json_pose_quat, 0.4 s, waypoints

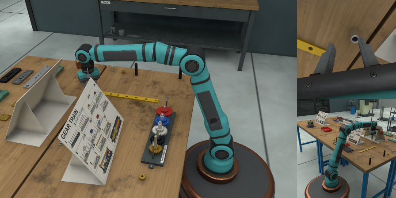R 814 181 952, -1 0 -100, 63 77 0, 44. Base. Camera 13 1190 1818, 32 -73 -60, -91 -40 0
{"arm": {"position": [0.814, 0.181, 0.952], "rotation": [0.004, -0.337, -0.942, -0.001], "gripper": 0.044}, "base": [0.000, 0.000, 0.000]}

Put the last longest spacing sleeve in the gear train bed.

{"arm": {"position": [0.832, 0.191, 0.947], "rotation": [0.000, -0.337, -0.942, 0.000]}}
